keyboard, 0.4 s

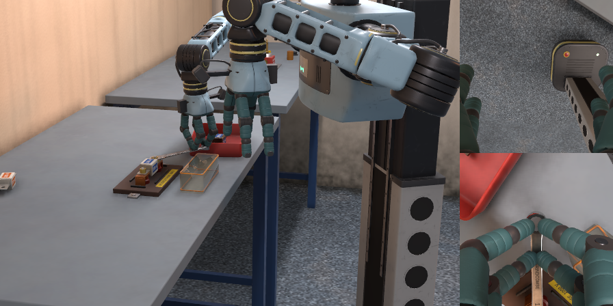R -76 557 1862, 6 100 5, 59 0 -81, 2, tips 18 -9 129, 19 9 129, -19 6 130, -19 -6 130. L 30 359 1233, 0 100 0, -24 0 97, 112, tips 19 66 131, 19 -66 131, -19 -66 131, -19 66 131. Base. Camera 1466, 0 30 95, 100 0 0

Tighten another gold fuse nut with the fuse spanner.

R> a8 w10 q6 x2 L> s1
